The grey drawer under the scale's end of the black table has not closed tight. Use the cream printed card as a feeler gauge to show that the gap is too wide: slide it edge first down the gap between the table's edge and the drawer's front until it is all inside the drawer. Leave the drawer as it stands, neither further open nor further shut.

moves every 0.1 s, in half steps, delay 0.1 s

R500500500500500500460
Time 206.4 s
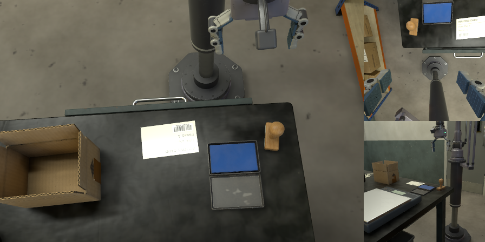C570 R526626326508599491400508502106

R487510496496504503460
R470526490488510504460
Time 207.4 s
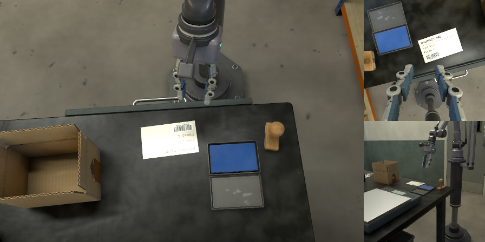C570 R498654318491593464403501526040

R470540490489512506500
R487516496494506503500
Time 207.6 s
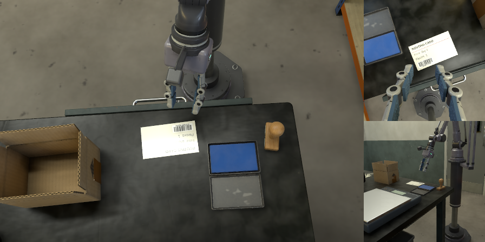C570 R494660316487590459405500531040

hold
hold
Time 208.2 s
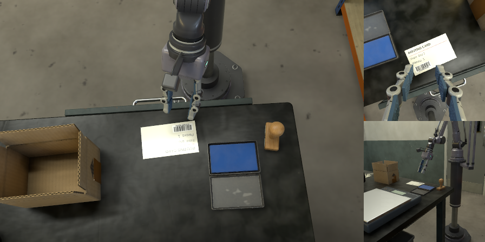C570 R492662314486590458405500532040

R472540452
R474548451
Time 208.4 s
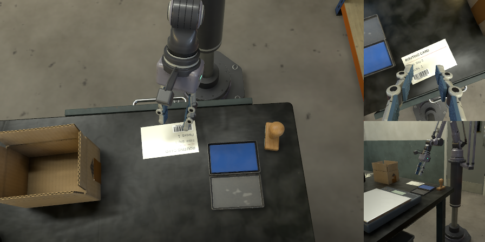C570 R489666309485590459406500533040

R477550457502502498500
R483544470
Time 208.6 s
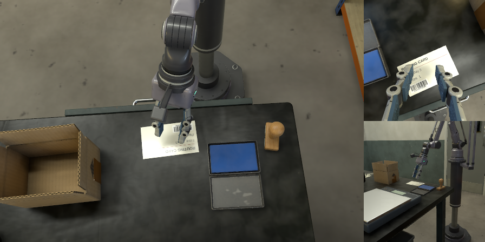C570 R486672304485590459406500533040

R492536485
R497520494
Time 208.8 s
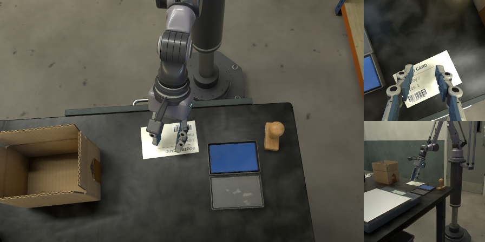C570 R485676301486591460406500534040

hold
hold
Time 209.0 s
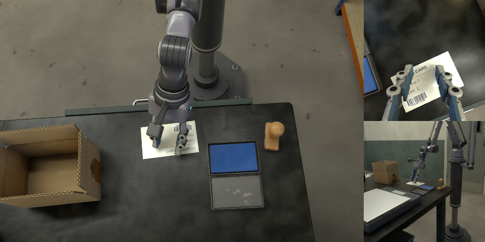C570 R484678301486591460406500534040

R500508500
R500518500
R500518500
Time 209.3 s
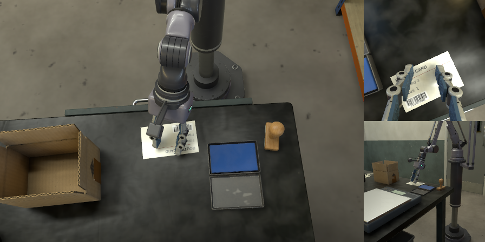C570 R484678301486591460406500534040

R500512500
R501506508500502500500
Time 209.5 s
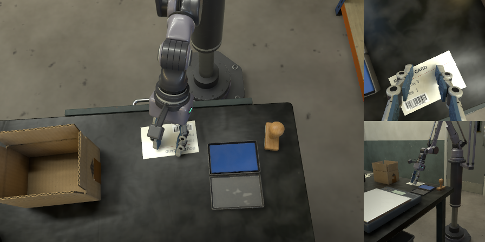C570 R484680301486591460406500534040

R503506518502504500500
R502506526502504500500
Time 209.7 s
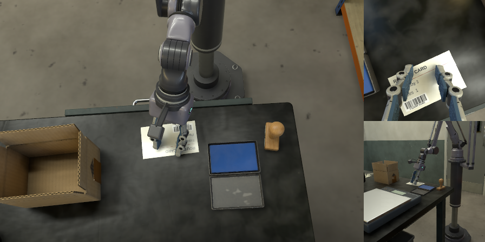C570 R484680301485590460406500534040

R502506528502504500500
R502508528502504500500
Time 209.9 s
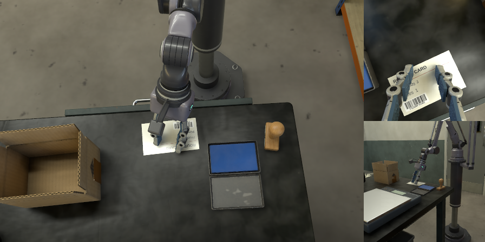C570 R485680304485590460407500536040

R503508530502504500500
R501508530502504500500
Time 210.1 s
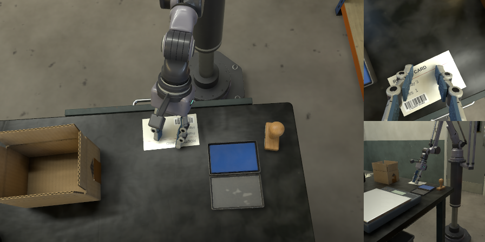C570 R485680306484590460407500537040

R500508528502504500500
R502508528502504500500
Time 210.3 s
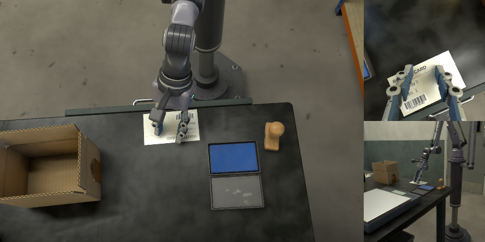C570 R485680309483590460408500538040

R502508524502504500500
R500508516
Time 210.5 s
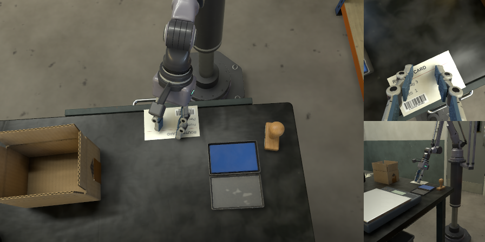C570 R485680312483590460408500540040

hold
hold
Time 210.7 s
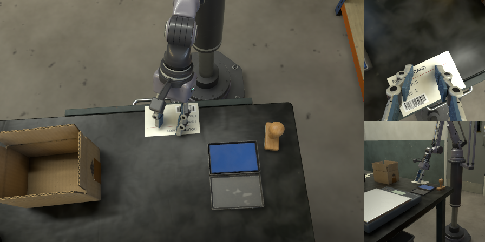C570 R485680313483590460409500541040

hold
R501508506
R501506508
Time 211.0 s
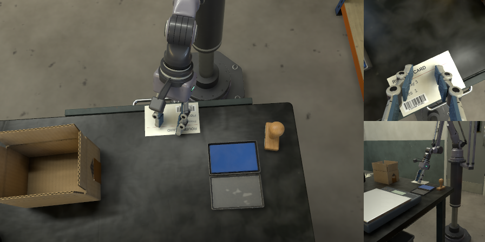C570 R485680313482590460409500541040

R501496506
R499486504504502497520
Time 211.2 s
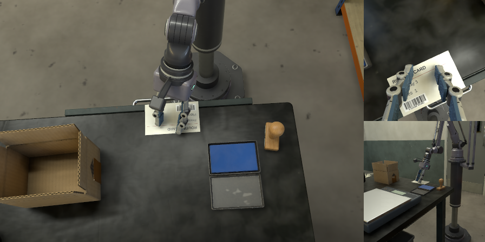C570 R485680314483590461409500541039

R500478512502512488500
R500478524503522477500
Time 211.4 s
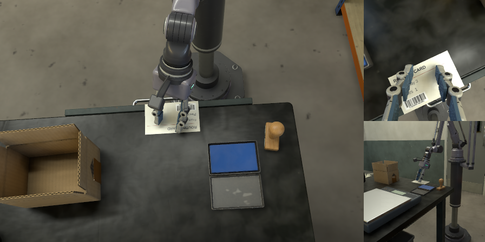C570 R485678315484591462409501542044

R501482534502526473500
R502488536502526471500
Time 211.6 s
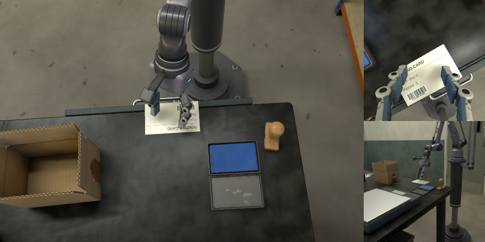C570 R485676318489593464414509550060

R499494535502526471500
R498498529502532471500
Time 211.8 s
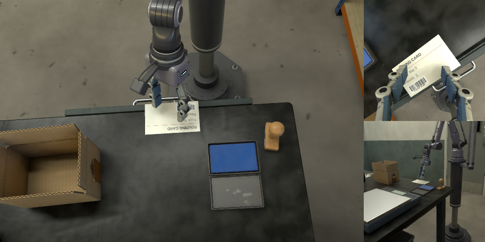C570 R485675322495594465421518559060

R501498518501556469500
R501500506501580467500
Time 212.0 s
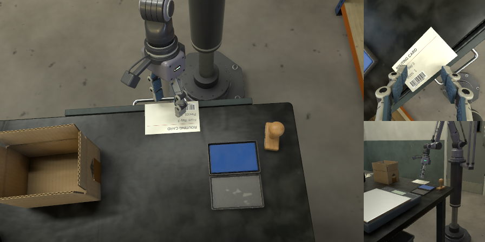C570 R485675325501594466432526569060

R500500500501592465500
R500500500501590467500
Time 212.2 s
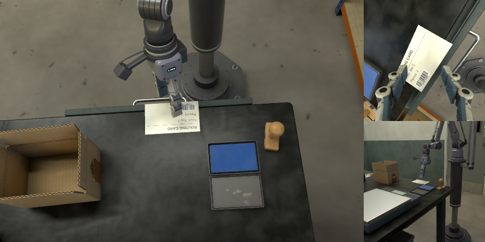C570 R485675325501594466461532587060

R500500500503556479500
R500500500501520492500
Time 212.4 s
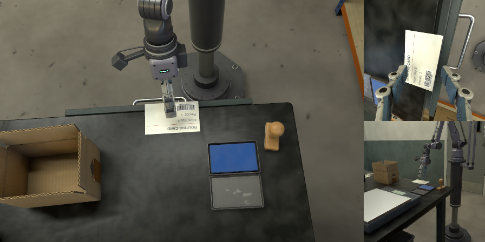C570 R485675325501594466493534594060

hold
hold
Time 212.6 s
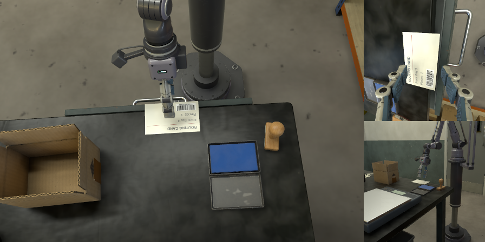C570 R485675325501594466497534594060

R501520494
R500540488
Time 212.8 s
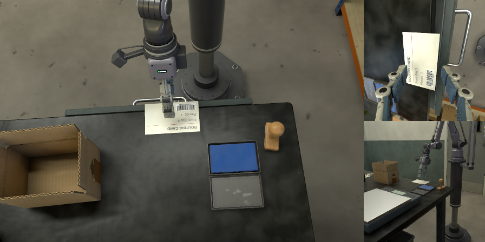C570 R485675325501594466497534594060

R500542486
R500532490502500500485
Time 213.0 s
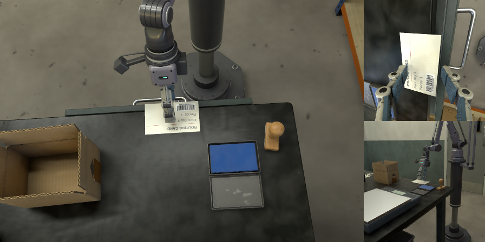C570 R485680323501594465497535594060

R501520496
R500508500500500500471
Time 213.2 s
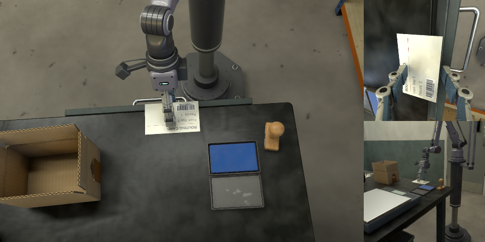C570 R485683322501594466497534594054

R499496508
R499492508502500500490
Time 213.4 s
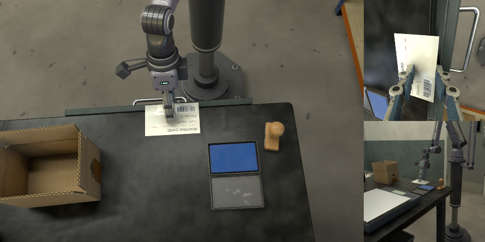C570 R486683323501594465497535594031

R501482508502500500490
R501472504502500500490
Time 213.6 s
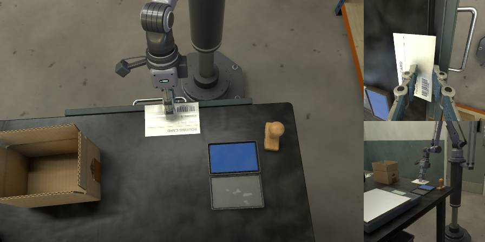C570 R486682324501594466497534594022

R499464496500500500490
R500460486500500500486
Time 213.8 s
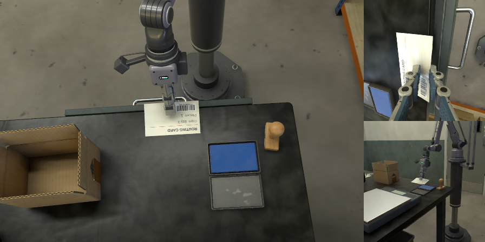C570 R486678324501594466497534594012

R501462478
R502466471
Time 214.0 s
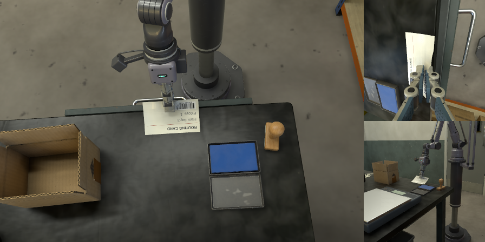C570 R486674322501594466497534594000

R502470461
R501472457
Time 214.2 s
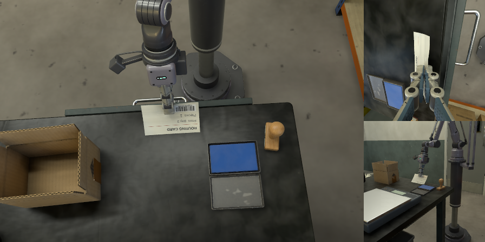C570 R486671319501594466497534594000

R500470476
R500468498
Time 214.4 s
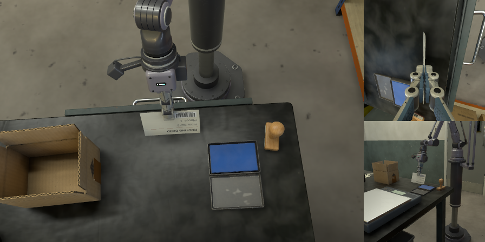C570 R486668314501594467497533594000

R501478506
hold
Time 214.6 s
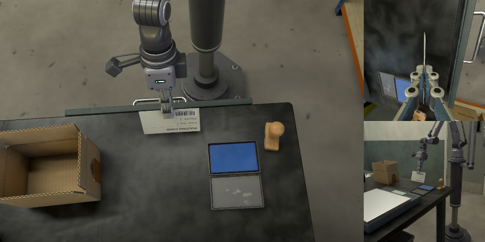C570 R486664315501594466497534594000

hold
hold
R498498512502500500500
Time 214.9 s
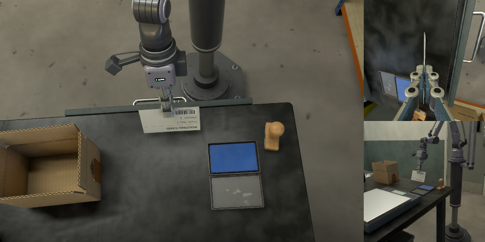C570 R486664315501594466497534594000

R498496529506500501500
R499496547508500501500
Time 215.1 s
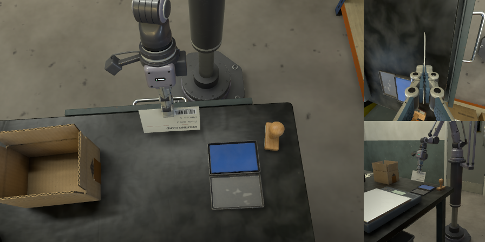C570 R486664316501594467497533594000

R499500557508500501500
R497512557508500501500
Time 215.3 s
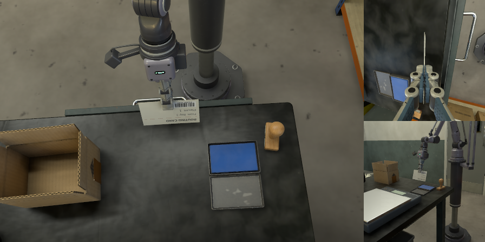C570 R486663321501595469497531595000

R498524551508500501500
R499534531
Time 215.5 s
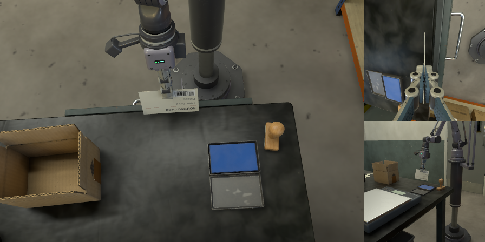C570 R485664327501596472497528596000

R500540512
R500542500
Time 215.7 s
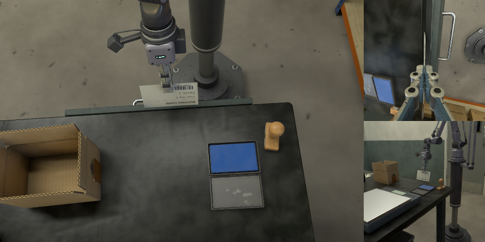C570 R485668331500596474497526596000

R501542494
R501538492
